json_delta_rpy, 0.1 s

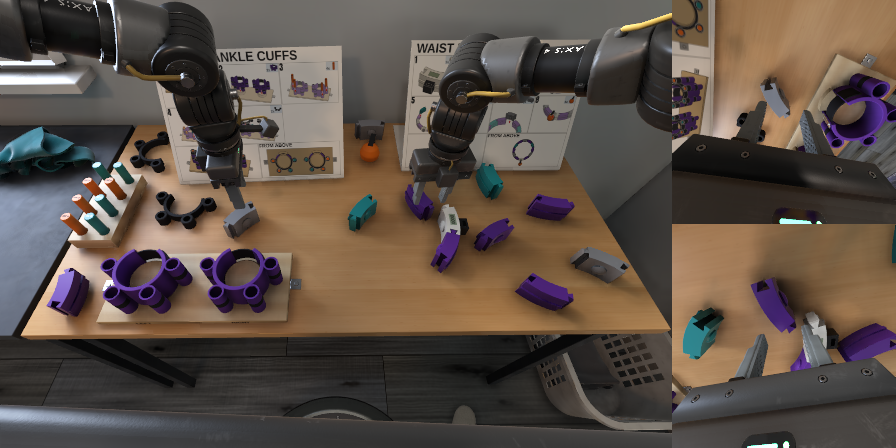R 587 -184 79, -1 0 -100, 13 -99 0, 48. L 542 211 129, 0 0 -100, -98 -17 0, 47. Head 2 54. Camera 124 3 611, 58 2 -81, 4 -100 0

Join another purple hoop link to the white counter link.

{"right": {"position": {"x": 10.4, "y": 3.1, "z": -0.2}, "rotation": {"roll": 0.0, "pitch": 0.1, "yaw": 3.6}}}
